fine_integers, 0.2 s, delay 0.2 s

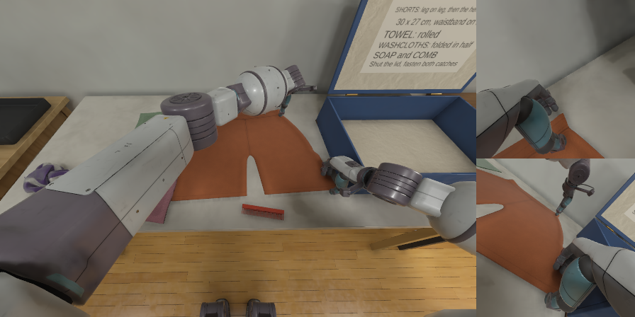R 513 -349 27, 4 -3 -100, 100 7 4, 56, tips 22 20 153, 30 96 154, 6 96 154. L 933 -212 35, 0 0 -100, -100 -8 0, 56, tips 21 -20 153, 30 -96 155, 6 -97 154. Base. Head 0 54. Camera 193 0 623, 58 0 -81, 0 -100 0
51311,-34919,2669,21083,22565,127,5590,2159,1986,15304,2967,9618,15442,606,9614,15442,93306,-21189,3513,-23071,21309,-59,5602,2143,-1984,15288,2956,-9599,15457,621,-9653,15447,0,0,0,7,9499

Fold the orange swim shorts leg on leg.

51310,-34918,2269,21086,22568,125,5634,2173,1981,15303,2962,9671,15453,560,9639,15438,93277,-21139,3094,-23072,21309,-53,5583,2132,-2021,15323,2957,-9551,15456,620,-9642,15448,-7,-3,2,7,9524
